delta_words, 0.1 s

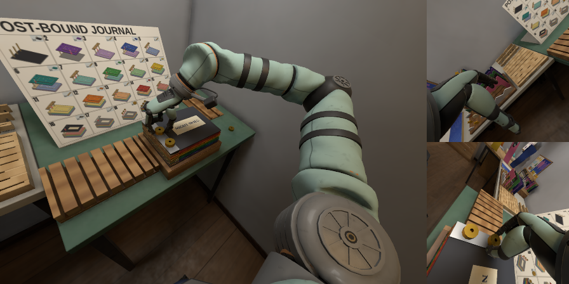R -79 294 314, 0 100 -1, -93 0 -37, 13, tips 13 22 104, 12 58 106, 6 38 53. L -385 176 -74, 0 100 0, 68 0 -73, 81, tips 13 10 103, 18 -89 104, 3 -90 105. Base. Head -44 32. Camera 410, 16 69 71, 97 -22 0

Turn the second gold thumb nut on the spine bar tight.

R up 2 away 1 ccw 25 open 3t500498500i500501500m500500501 L right 0 B500500500
